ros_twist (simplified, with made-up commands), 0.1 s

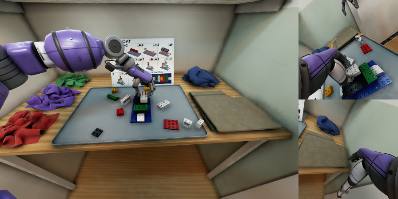R 513 -335 166, 0 0 -100, 99 -14 0, 96, tips 15 -12 123, 21 106 124, 4 106 125, -13 107 122. L 549 186 88, 0 0 -100, -38 93 0, 25, tips 15 -27 124, 24 -67 125, 7 -67 125, -10 -42 56. Base. Head 21 39. Camera 205 30 368, 72 27 -64, 35 -94 0

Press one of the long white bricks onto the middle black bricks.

right_twist: {linear: {x: 0.000, y: 0.000, z: 0.000}, angular: {x: 0.00, y: 0.00, z: 0.00}}
right_gripper: {position: 0.096}
right_thumb: {thumb_x: 0.000, thumb_y: 0.000, thumb_z: 0.000}
right_index: {index_x: 0.000, index_y: 0.000, index_z: 0.000}
right_middle: {middle_x: 0.000, middle_y: 0.000, middle_z: 0.000}
right_ring: {ring_x: 0.000, ring_y: 0.000, ring_z: 0.000}
left_twist: {linear: {x: 0.000, y: 0.000, z: 0.000}, angular: {x: 0.00, y: 0.00, z: 0.00}}
left_gripper: {position: 0.010}
left_thumb: {thumb_x: 0.000, thumb_y: 0.000, thumb_z: 0.000}
left_index: {index_x: 0.000, index_y: 0.000, index_z: 0.000}
left_middle: {middle_x: 0.000, middle_y: 0.000, middle_z: 0.000}
left_ring: {ring_x: 0.000, ring_y: 0.000, ring_z: 0.000}
cmd_vel: {linear: {x: 0.000, y: 0.000}, angular: {z: 0.00}}
head: {pan: 0.00, tilt: 0.00}
